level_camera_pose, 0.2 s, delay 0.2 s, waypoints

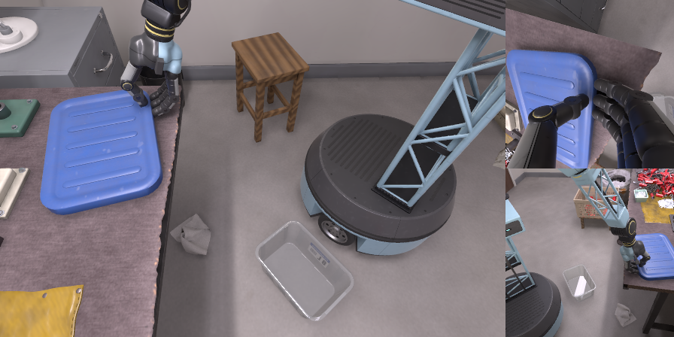R -253 505 587, -34 93 -11, 89 36 28, 6, tips 0 -13 173, 30 16 178, 0 16 178, -30 16 178. Camera 1220, 2 80 60, 100 -2 0
R437626397466593489589536528006t500500500i500500500m500500500r500500500

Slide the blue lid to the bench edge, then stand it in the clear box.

R457626379465594497594535506000t500507497i500498499m500497499r500498499
